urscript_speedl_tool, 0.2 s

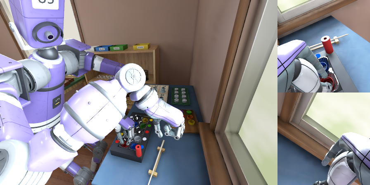R 71 310 287, 0 100 0, 97 0 -26, 22, tips 15 21 124, 16 73 126, 6 43 74, -10 40 66. L -98 448 389, -8 96 -25, -95 0 31, 4, tips 15 -33 125, 16 -60 126, 6 -43 74, -10 -40 66. Base. Camera 492, -4 46 89, 100 8 0

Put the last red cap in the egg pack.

speedl(in_tool([0.000, 0.000, 0.000, 0.00, 0.00, 0.00]), a=5) # right
rq_move(195) # right
set_thumb([0.000, 0.000, 0.000]) # right
set_index([0.000, 0.000, 0.000]) # right
set_middle([0.000, 0.000, 0.000]) # right
set_ring([0.000, 0.000, 0.000]) # right
speedl(in_tool([0.000, 0.000, 0.000, 0.00, 0.00, 0.00]), a=5) # left
rq_move(245) # left
set_thumb([0.000, 0.000, 0.000]) # left
set_index([0.000, 0.000, 0.000]) # left
set_middle([0.000, 0.000, 0.000]) # left
set_ring([0.000, 0.000, 0.000]) # left
set_base([0.000, 0.000, 0.00])
